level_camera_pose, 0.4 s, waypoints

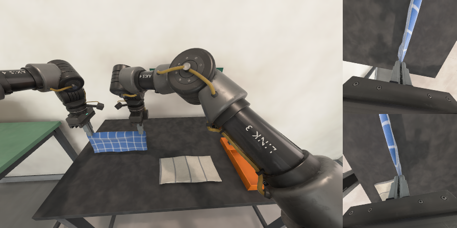R -148 372 426, 0 100 0, -5 0 100, 2. L -390 373 416, 0 100 0, 5 0 -100, 3. Base. Camera 542, 0 54 84, 100 0 0
R463593357500600500495500600002 L402593354500600500505500400003 B500500500

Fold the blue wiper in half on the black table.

R463601349500600500496500600003 L403601346500600500504500400004
